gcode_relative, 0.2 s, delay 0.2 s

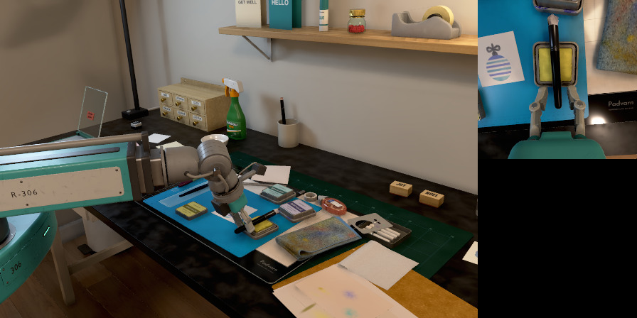R 580 164 42, 27 25 -93, 67 -74 0, 30. Camera 632 -720 570, -6 92 -38, 100 4 -5

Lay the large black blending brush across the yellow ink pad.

G91 G1 X-0.4 Y-0.2 Z21.5 A0.3 B-0.4 C0.0 S30.1
